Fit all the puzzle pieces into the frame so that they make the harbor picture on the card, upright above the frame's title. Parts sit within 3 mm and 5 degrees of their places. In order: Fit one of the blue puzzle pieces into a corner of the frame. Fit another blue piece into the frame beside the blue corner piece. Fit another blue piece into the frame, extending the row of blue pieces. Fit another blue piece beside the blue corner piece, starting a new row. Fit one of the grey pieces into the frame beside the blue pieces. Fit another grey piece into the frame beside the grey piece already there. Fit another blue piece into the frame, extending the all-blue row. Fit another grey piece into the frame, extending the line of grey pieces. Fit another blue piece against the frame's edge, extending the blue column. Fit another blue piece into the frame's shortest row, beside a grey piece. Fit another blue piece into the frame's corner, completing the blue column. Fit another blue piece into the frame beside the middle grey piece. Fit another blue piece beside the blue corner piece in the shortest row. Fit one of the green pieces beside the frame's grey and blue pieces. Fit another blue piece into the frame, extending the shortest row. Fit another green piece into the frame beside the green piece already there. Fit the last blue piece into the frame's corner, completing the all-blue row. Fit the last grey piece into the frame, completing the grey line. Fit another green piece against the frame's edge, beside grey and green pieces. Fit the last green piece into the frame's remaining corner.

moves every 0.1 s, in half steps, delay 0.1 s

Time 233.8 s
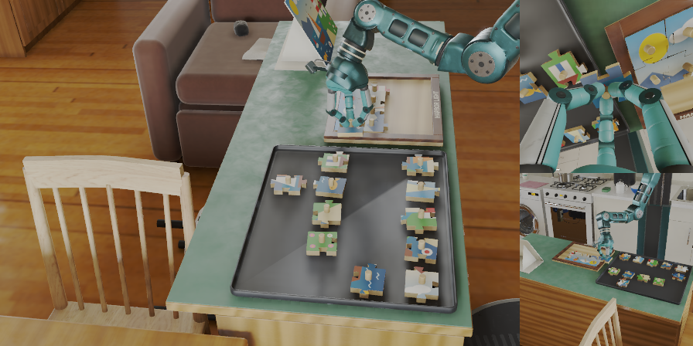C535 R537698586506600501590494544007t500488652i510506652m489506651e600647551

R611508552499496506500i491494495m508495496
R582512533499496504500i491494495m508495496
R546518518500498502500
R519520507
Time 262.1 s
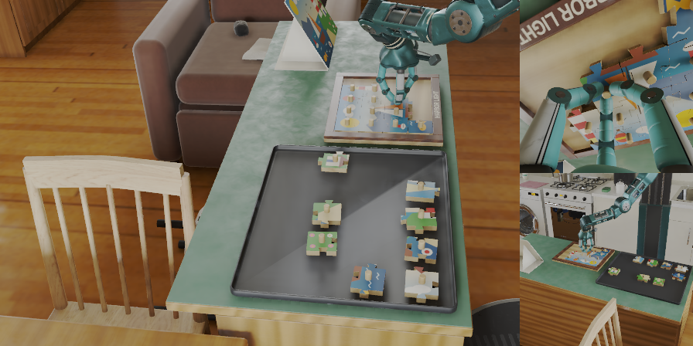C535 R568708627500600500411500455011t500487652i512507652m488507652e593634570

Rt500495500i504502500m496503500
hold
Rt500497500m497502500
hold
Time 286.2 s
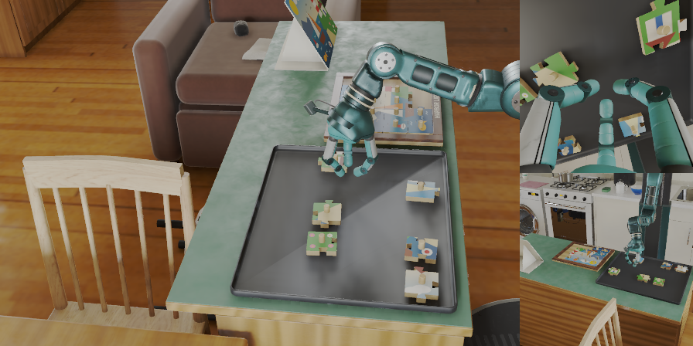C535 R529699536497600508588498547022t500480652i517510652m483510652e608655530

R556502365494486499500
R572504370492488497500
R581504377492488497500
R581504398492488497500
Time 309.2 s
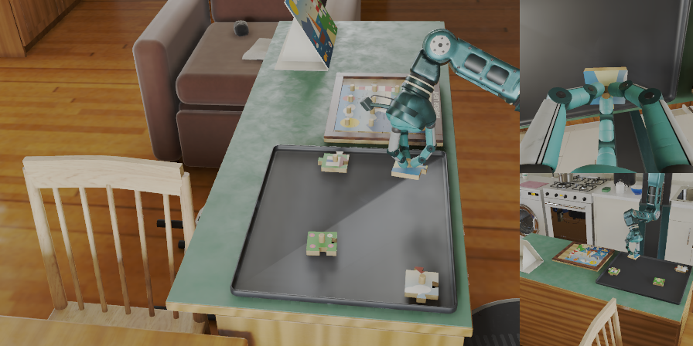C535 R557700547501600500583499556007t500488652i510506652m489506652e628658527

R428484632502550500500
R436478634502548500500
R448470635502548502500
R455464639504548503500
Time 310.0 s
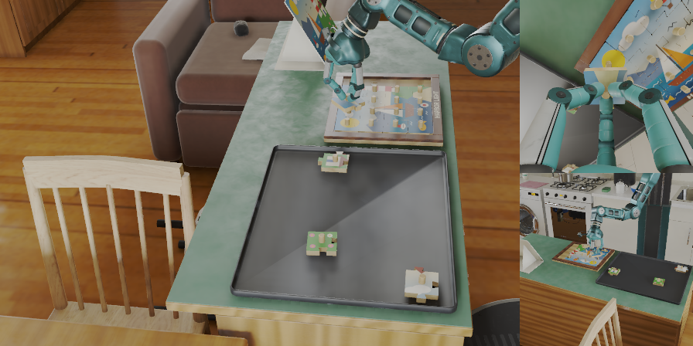C535 R534688604501600501599499489007t500488652i510506652m489506652e598644557

R506440639502544502500
R517436636502544502500
R527432632502542502500
R537432625502542500500
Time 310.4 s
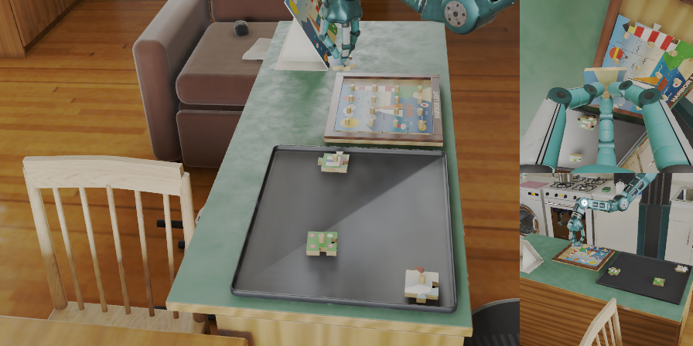C535 R534676634500600500591500458007t500488652i510506652m489506652e591628575

R541436608502538500500
R543444586500532500500
R532462556500520500500
R518480529500510500500
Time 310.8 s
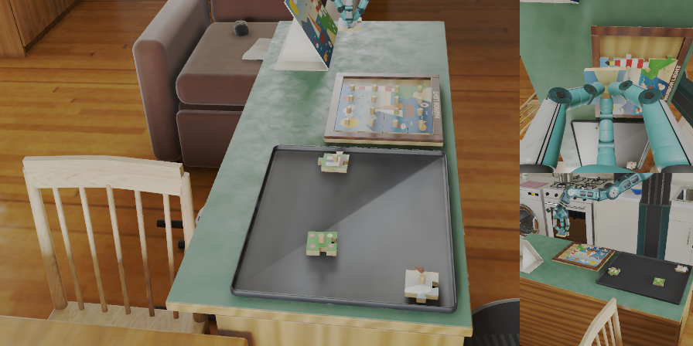C535 R543663657500600500575500434007t500488652i510506652m489506652e591610590

R507494509
hold
hold
hold
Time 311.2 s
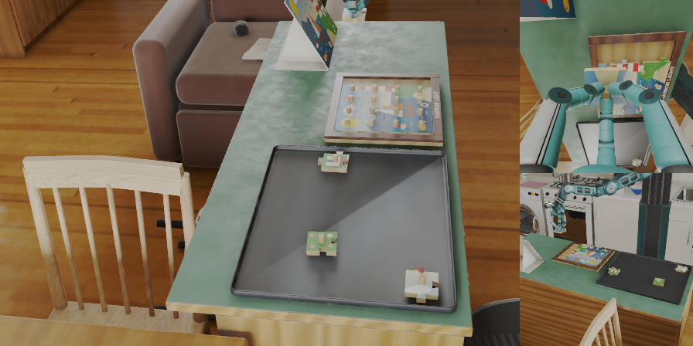C535 R545660661500600500572500431007t500488652i510506652m489506652e592606592

hold
R500502498
R500510498e498510500
R500522500e498522500
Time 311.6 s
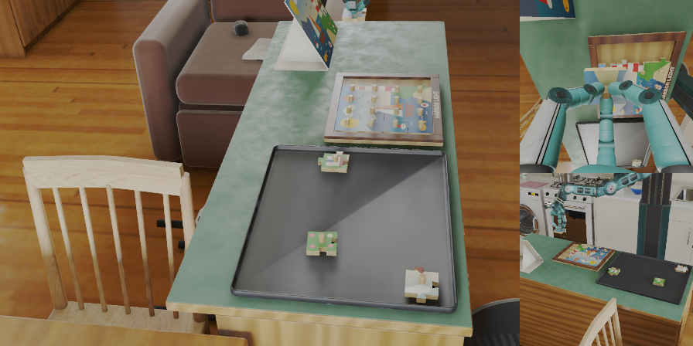C535 R545661661500600500572500431007t500488652i510506652m489506652e592606592

R500536500e498534500
R500544500e498538500
R500548500e498538500
R500544500e498538500
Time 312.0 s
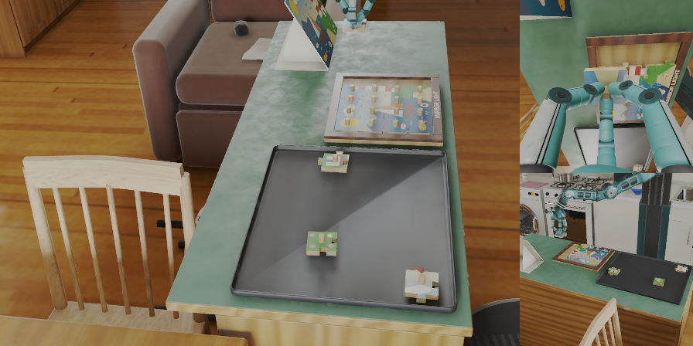C535 R545669661500600500572500431007t500488652i510506652m489506652e592612592

R500536500e498538500
R500536500e498538500
R500536500i491495495m510494494e498538500
R500538500e498538500
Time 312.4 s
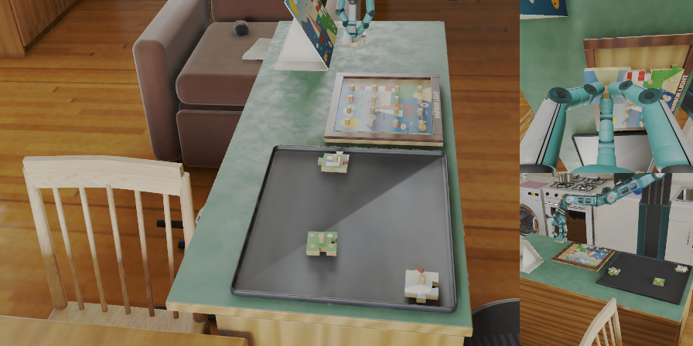C535 R545678661500600500572500431007t500488652i510506652m489506652e592620592

R500538500e498538500
R500536500e498538500
R500538500e498540500
R500540500e498542500
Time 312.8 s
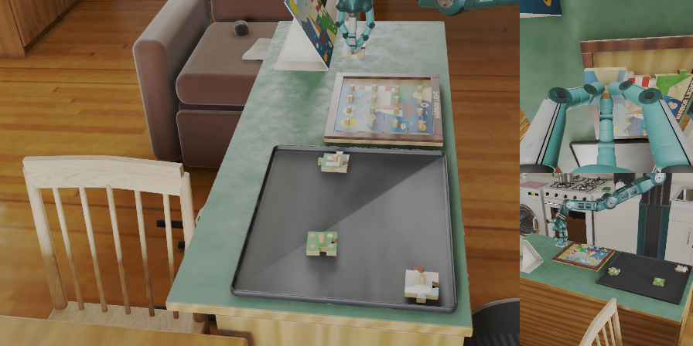C535 R545686661500600500572500431007t500488652i510506652m489506652e592629592

R500540498e500542500
R500538500e500538500
R500538500e498538500
R500538500e498540500
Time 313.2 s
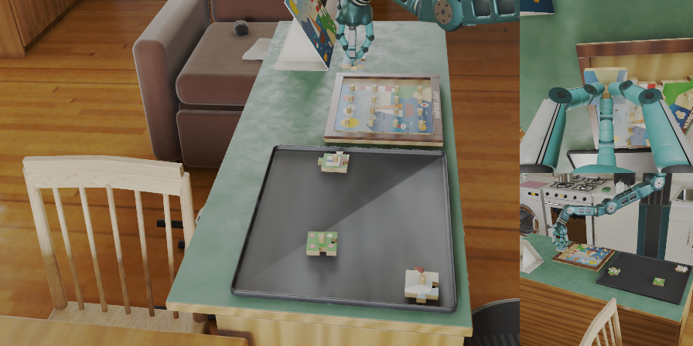C535 R545694661500600500572500431007t500488652i510506652m489506652e592637592

R500540500e500542500
R500538500e500542500
R500528500e500540500
R500514500e498526500
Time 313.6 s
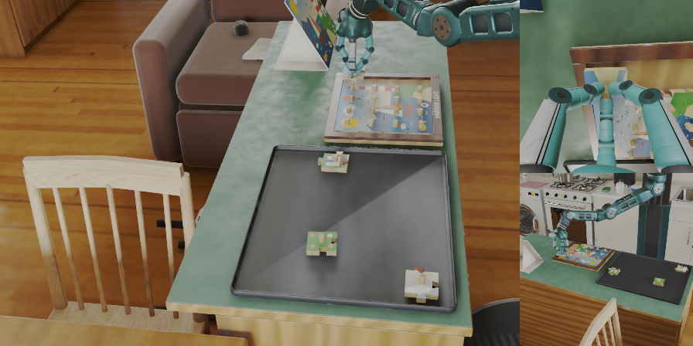C535 R545703661500600500572500431007t500488652i510506652m489506652e592646592

hold
hold
hold
R500502498
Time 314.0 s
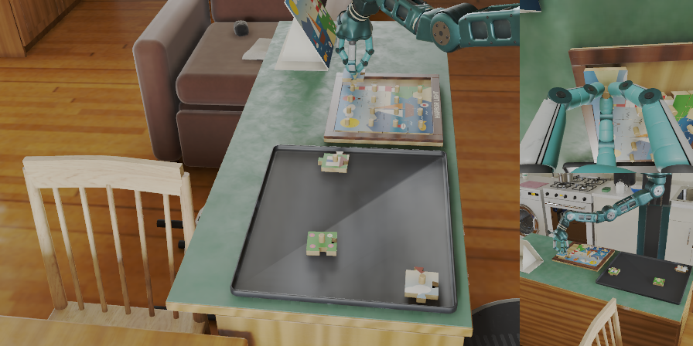C535 R545703661500600500572500431007t500488652i510506652m489506652e592649592

hold
hold
R502502498500496500500
R502504498
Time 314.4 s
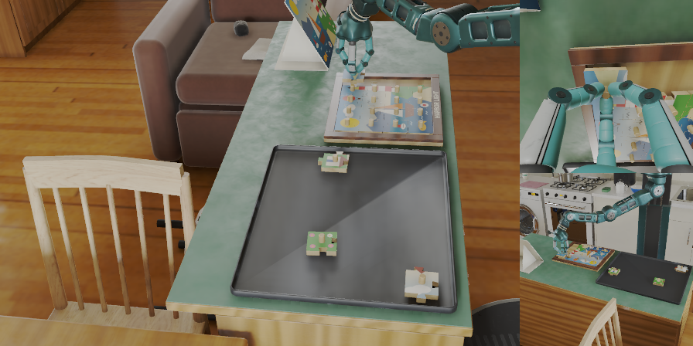C535 R545704661500600500573500431007t500488652i510506652m489506652e592650592

R502508500
R500512500500498500500
R500512500
R500512500
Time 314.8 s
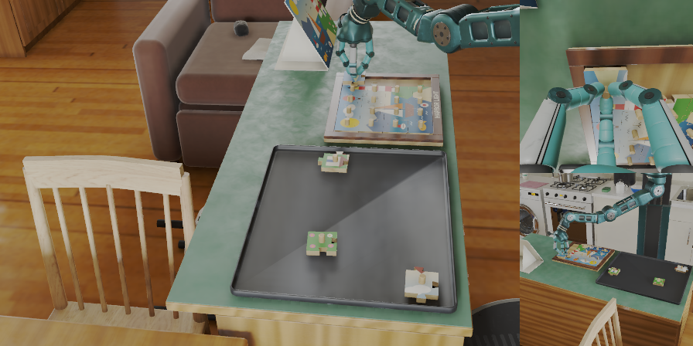C535 R545706661500600500574500433007t500488652i510506652m489506652e592650592

R500512500i492495496m510493494
R500512500
R498510500m510493494
R498506500m510493493
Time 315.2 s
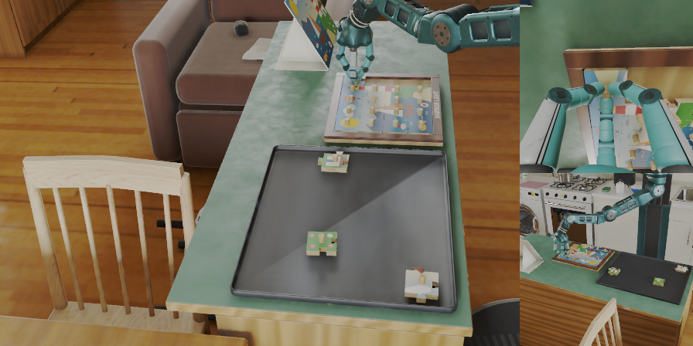C535 R545708661500600500574500433007t500488652i510506652m490506652e592650592

Rm510493493
Rm509493494
hold
Rt500506497i493496496m508494495
Rt500502499i497498499m503498499
Rt500499500i501500500m499500500
Rt500499500i501501500
Rt500498500i502501500m499501500
Rt500498500i502501500m498501500
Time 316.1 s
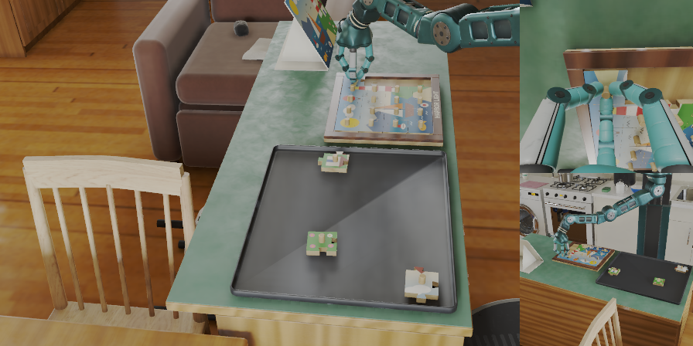C535 R545708661500600500574500433010t500487652i511506652m488507652e592650592

Rt500495500i505503500m496503500
Ri505503500
hold
Rt500498500
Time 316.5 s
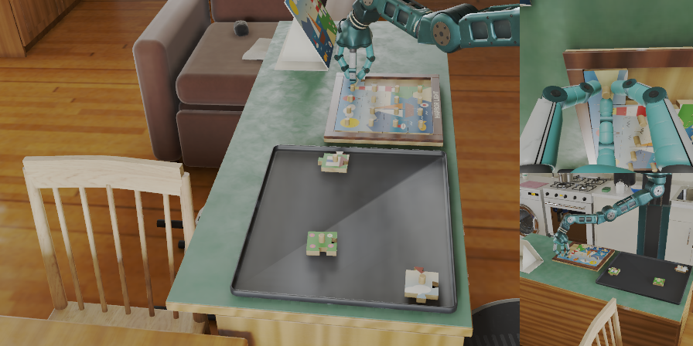C535 R545709661500600500574500433018t500482652i515509652m485509652e592650592

hold
R500498500m499501500
hold
R500496500
R500494500
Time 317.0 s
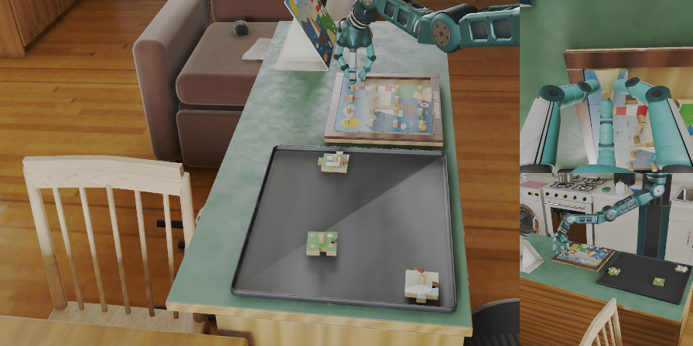C535 R545708661500600500574500433023t500480652i517510652m483510652e592650592

R500488500
R500480498
R495472495
R484468485500496500500
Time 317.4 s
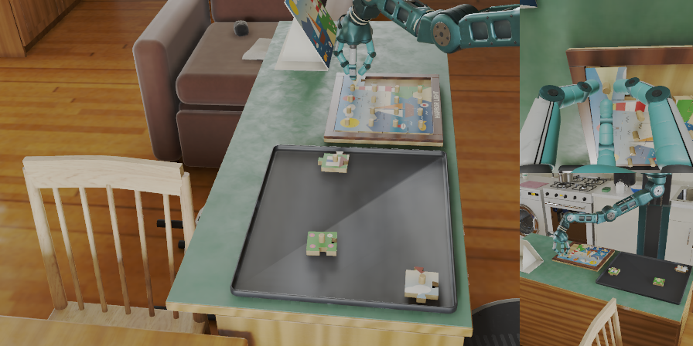C535 R545705661500600500574500433023t500480652i517510652m483510652e592650592

R452474458502488500500
R419486426502480502500
R400496401502474502500
R398500388500472502500
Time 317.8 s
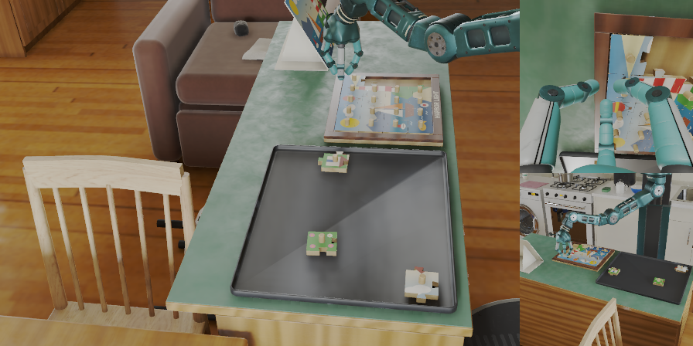C535 R533701650499600501581502441023t500480652i517510652m483510652e588653588

R406502380500470502500
R413500375500470502500
R422500368500470502500
R429500363498470502500
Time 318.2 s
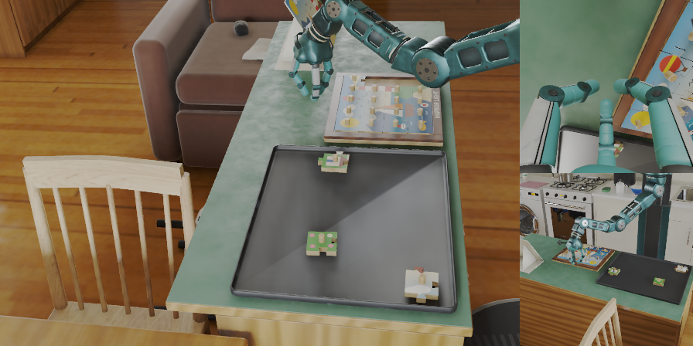C535 R513701624497600501592503460023t500480652i517510652m483510652e579660575

R440502359498470502500
R450500356498470502500
R461500352498468502500
R467500351500468500500
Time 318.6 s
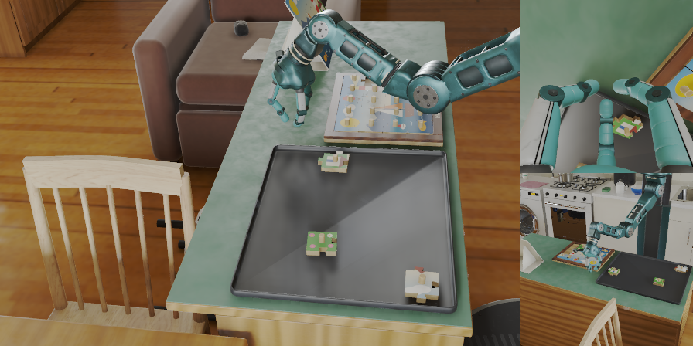C535 R501701594496600500598504482023t500480652i517510652m483510652e574667561

R478502349500468500500
R488502346498468500500
R500500346498468500500
R508500347498466500500
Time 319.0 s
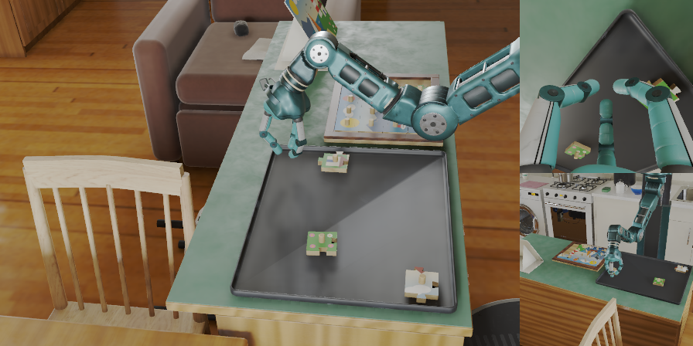C535 R497701561496600499600504506023t500480652i517510652m483510652e573674546

R520500349498466498500
R530500351498466498500
R542500353498466498500
R552500356498466498500
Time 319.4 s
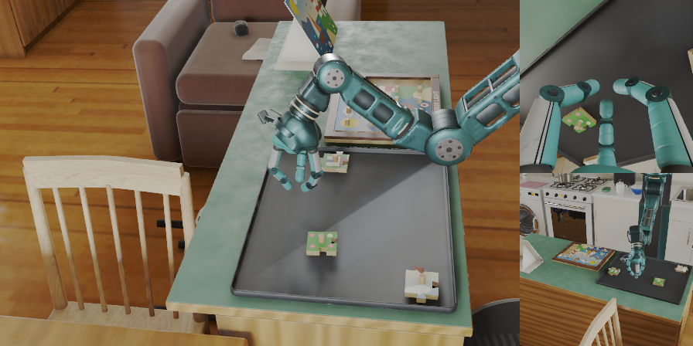C535 R502701529497600498595504530023t500480652i517510652m483510652e575680531

R565500361500464498500
R574500366500464498500
R585500374500462498500
R594498381500462498500
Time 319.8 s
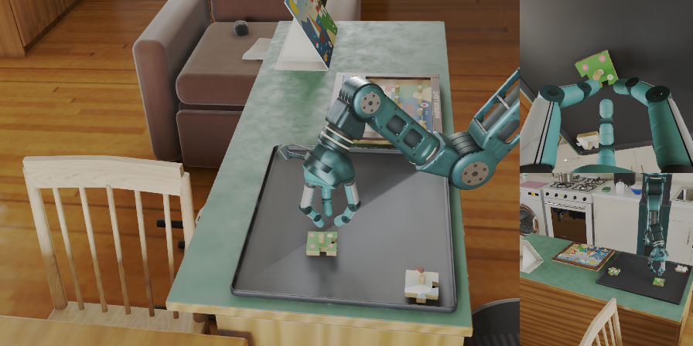C535 R516701499498600498584502554023t500480652i517510652m483510652e582685518

R603498389500460498500
R610498398500460498500
R609500414500464498500
R600502433500468498500
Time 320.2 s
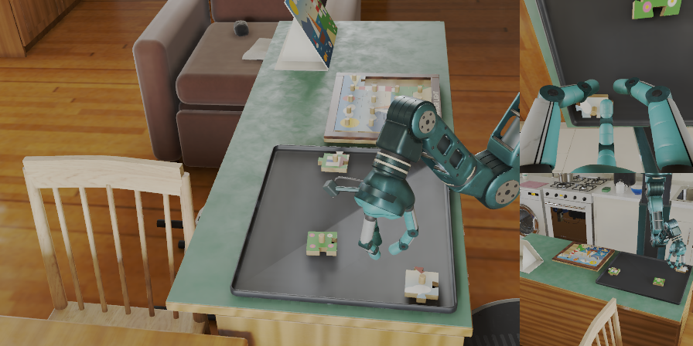C535 R539701476499600499565501576023t500480652i517510652m483510652e592690509

R571508459500478498500
R540514480500488498500
R515516492500494498500
R503514496
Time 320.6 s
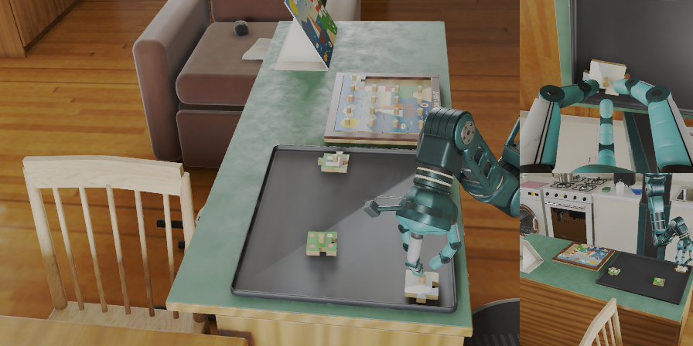C535 R552703468499600500553500585023t500480652i517510652m483510652e600693506

R498508500
hold
hold
R500514502
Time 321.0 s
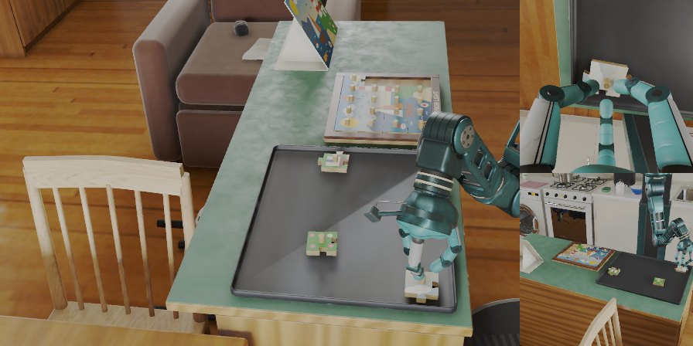C535 R552704468500600500553500585023t500480652i517510652m483510652e601694506

R500526502t500502500i498499500m501499500
R502530502i497498499
R502524500t500505498i493496497m506497498
R500514500t500503500i497498500m503498500
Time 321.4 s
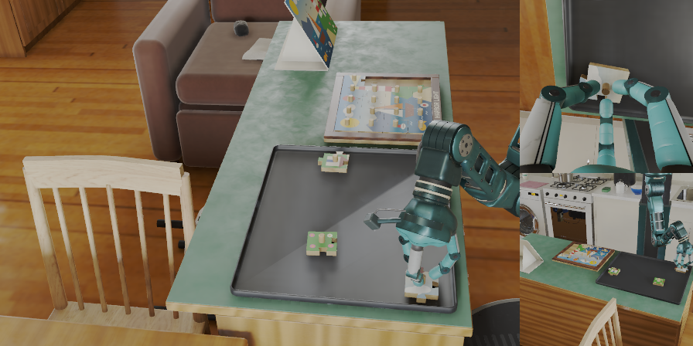C535 R552709469500600500553500585019t500482652i515509652m484509652e604695508

Rt500503501i498499501m502499501
Ri499499502m501499502
Rt500504501i497498501m503498501
Rt500501499i499499499m501499499
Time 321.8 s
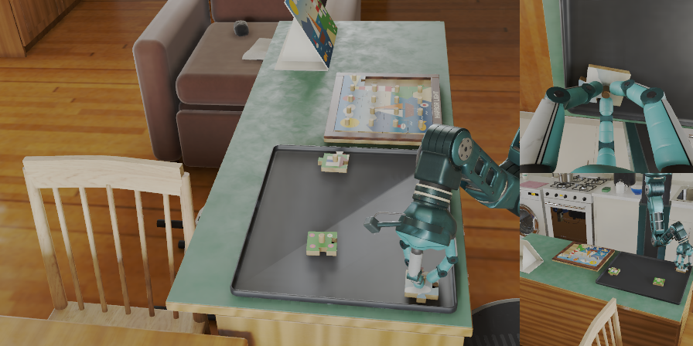C535 R552710468500600500553500585012t500486653i512507653m487508653e605696508

Rt500505498i494497497m506497497
Rt500506496i492495495m508496495
R500498500t500506497
R500486500m507496497
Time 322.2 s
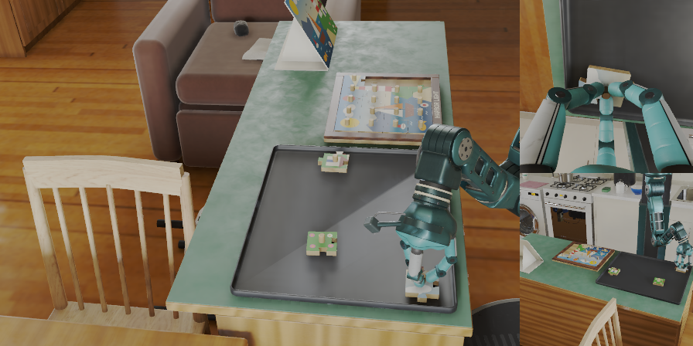C535 R552710468500600500553500585008t500488652i510506652m489506652e605696508

R498470500
R493456505500502500500t500506498
R481452515500506500500m507496496
R449464540500516500500
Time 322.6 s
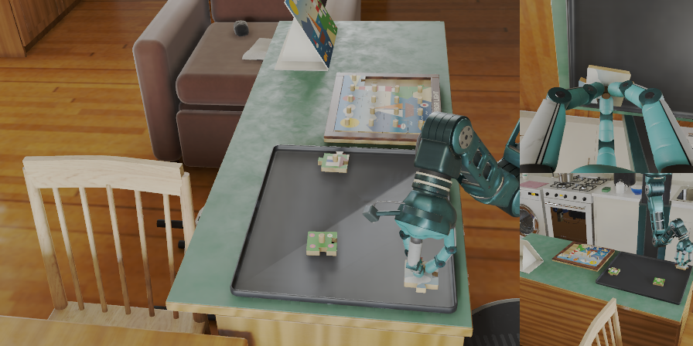C535 R551703469500600500554500584008t500488652i510506652m489506652e601694507

R416482568500526500500t500506497
R400494591500532500500
R400498607500534502500i492495496
R406500617500534502500t500507496i491495495m509495495
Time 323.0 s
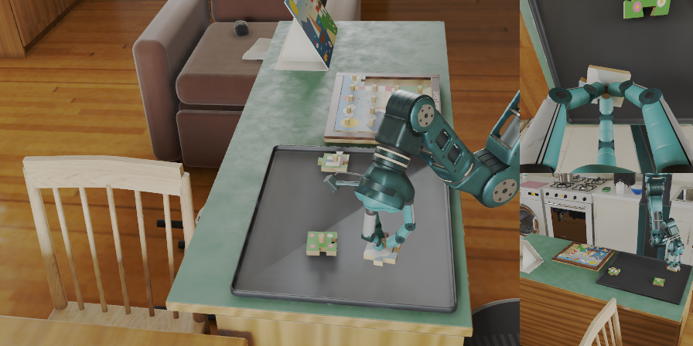C535 R534700485500600499569500572007t500488652i510506652m489506652e591690510

R415502624500532502500t500508496i490494495
R426500630502532502500
R436500635502532502500
R447500639502532502500
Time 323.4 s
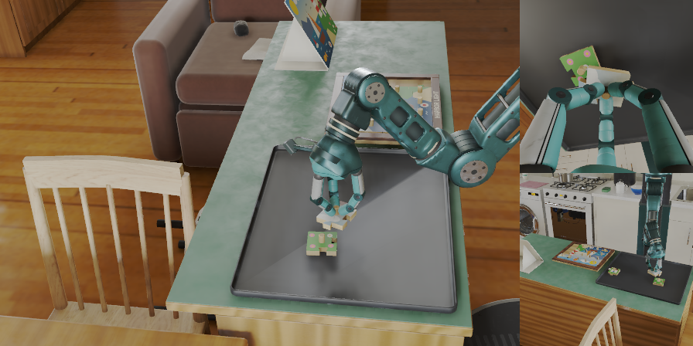C535 R517700511499600499584501554007t500488652i510506652m489506652e583686521

R457500643502530502500
R469500645502530502500
R478500646502530502500
R488500648502530502500
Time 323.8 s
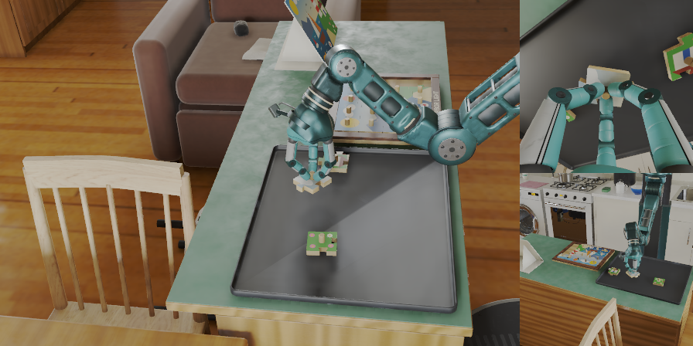C535 R508700542499600500594502533007t500488652i510506652m489506652e578682535

R496500649502530502500
R508500649502530502500
R519498649502528500500
R529498646502528500500
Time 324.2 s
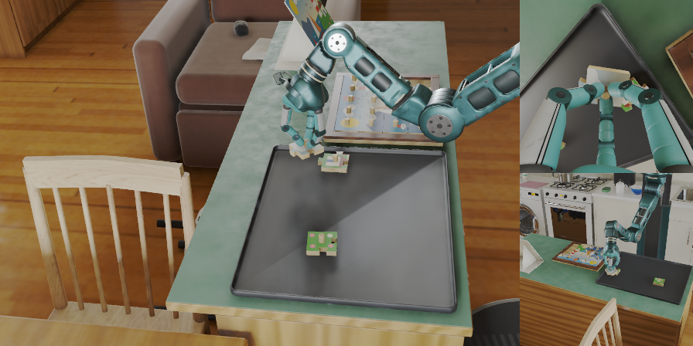C535 R508700574498600500599502512007t500488652i510506652m489506652e578678549

R538498644502528500500
R546498639502528500500
R555498638500528500500
R566498634500528500500
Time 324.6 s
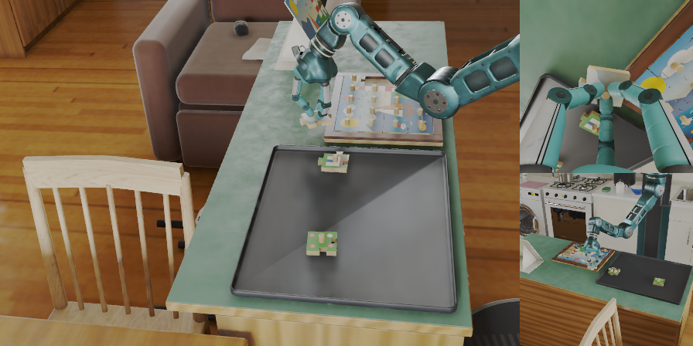C535 R517700605498600501600502491007t500488652i510506652m489506652e581673564

R572500629500528500500
R581500625502528500500
R588498620502528498500
R595498613500526498500
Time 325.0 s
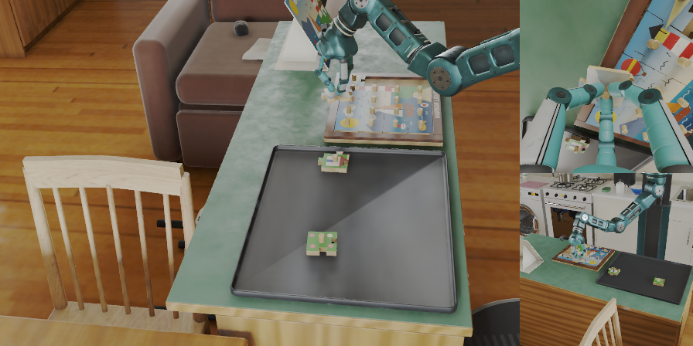C535 R533700632498600501595502470007t500488652i510506652m489506652e588667577

R598498607500526498500
R595500592500524498500
R584502572500520498500
R557508546500512500500
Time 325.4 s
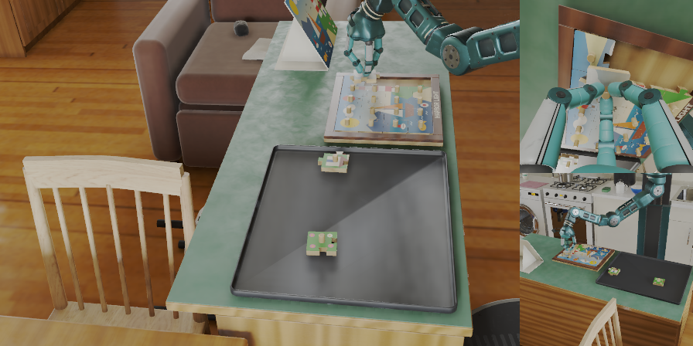C535 R553700654500600500588500453007t500488652i510506652m489506652e597662588

R531516523500506500500
R511518508
R502516500
R498510500
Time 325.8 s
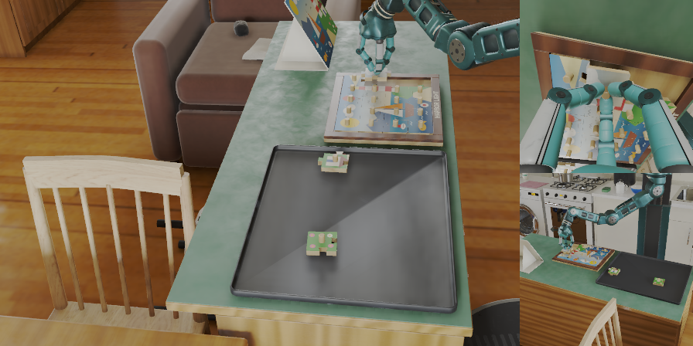C535 R560703658500600500586500450007t500488652i510506652m489506652e602660591

hold
hold
hold
R500500498500502500500
R502502500500506500500
